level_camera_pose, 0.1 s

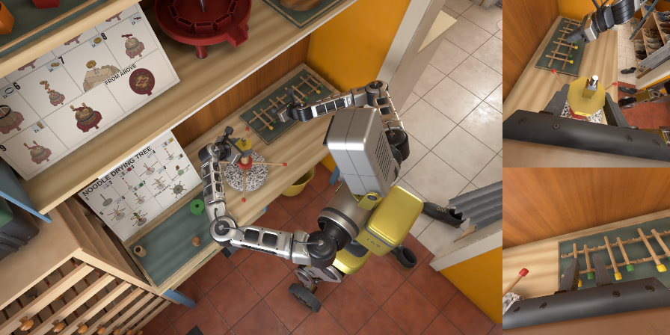R 90 1341 961, -50 64 58, 76 0 65, 26. L -55 1231 701, 55 66 52, 67 2 -74, 60. Base. Camera 1471, -2 90 44, 100 2 0
R522835490450564558576500565026 L486808425555566552567502426060 B500500500

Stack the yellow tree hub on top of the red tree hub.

L486808425555566552567502426050
